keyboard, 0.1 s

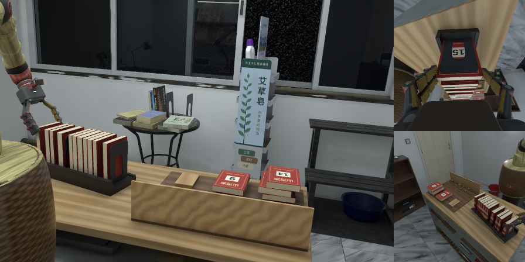R -575 415 1407, 51 82 -26, 45 0 89, 112. Base. Camera 588, 1 27 96, 100 -5 0

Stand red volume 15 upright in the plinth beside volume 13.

> z11
